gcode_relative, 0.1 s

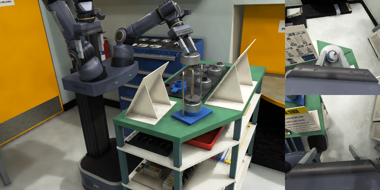R 343 -402 1217, 0 0 -100, 0 -100 0, 110. L 644 -82 1164, 59 -19 -78, -31 -95 0, 40. Base. Camera 1067 -1106 1453, -52 75 -42, 84 54 -7

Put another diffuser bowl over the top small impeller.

T2 G91 G1 X-1.1 Y-5.8 Z-1.5 A0.0 B0.0 C0.0 S0.5
